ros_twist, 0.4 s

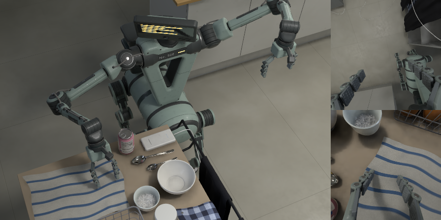R 561 -478 866, 40 3 -91, 8 -100 0, 68. L 469 319 1070, 0 0 -100, 0 -100 0, 116. Camera 1522 -692 2458, -58 28 -77, 41 91 2

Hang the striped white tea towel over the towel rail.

right_twist: {linear: {x: -0.001, y: 0.005, z: -0.006}, angular: {x: 0.00, y: 0.00, z: 0.00}}
right_gripper: {position: 0.068}
left_twist: {linear: {x: 0.000, y: -0.001, z: 0.000}, angular: {x: 0.00, y: 0.00, z: 0.00}}
left_gripper: {position: 0.116}
